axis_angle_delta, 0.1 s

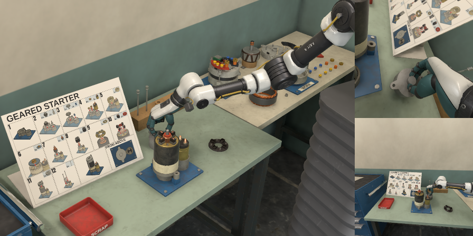R 466 -523 50, 0 0 -100, 90 -43 0, 18, tips 15 30 124, 23 64 125, 6 63 125, -10 41 58, -21 40 53. Base. Camera 1197 760 1107, -44 -71 -56, -86 50 5

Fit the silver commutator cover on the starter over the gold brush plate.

position: 0.0 0.0 1.1; gripper: 0.3; thumb: 0.1 1.2 -0.3; index: -0.1 -0.6 -0.2; middle: 0.0 -0.5 -0.2; ring: 0.0 0.1 -0.1; little: 0.0 0.0 -0.1
base: 0.0 0.0 0.0
